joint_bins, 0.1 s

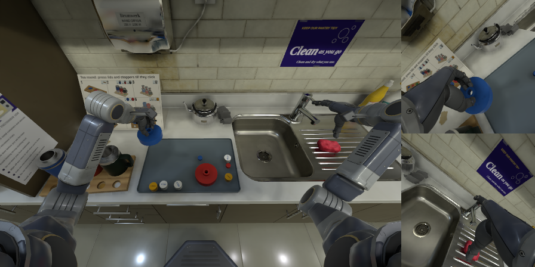R joints 42 47 3 84 30 -92 -34, 540 -484 223, 21 0 -98, 98 1 21, 96, tips -12 -11 117, 26 138 102, 4 140 113, -16 134 108, -36 121 88. L joints 43 49 -51 105 35 -94 20, 528 211 197, 0 0 -100, -99 11 0, 22, tips 14 -27 124, 24 -64 125, 6 -63 125, -10 -43 56, -22 -42 51. Torso joints 692. Base. Head 0 49. Camera 112 -1 651, 66 0 -75, 0 -100 0

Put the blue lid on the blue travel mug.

128 128 128 128 128 128 128 255 128 128 128 128 128 128 128 128 128 128 128 128 128 128 128 140 126 132 128 134 128 115 18 128 128 128 128 128 128 128 128 128 128 128 128 128 128 128 128 128 128 128 128 128
